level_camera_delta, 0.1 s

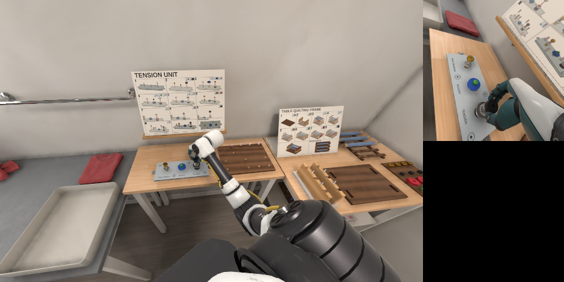R -78 595 504, -1 100 -1, -75 0 66, 24, tips 14 27 124, 24 66 125, 6 67 125, -10 40 62, -21 39 56. Base. Head -37 41. Camera 1483, 1 67 74, 100 -1 0

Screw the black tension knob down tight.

R499500500501550499485t502515496i498491498m499492497r500500497l501501498 B500500500
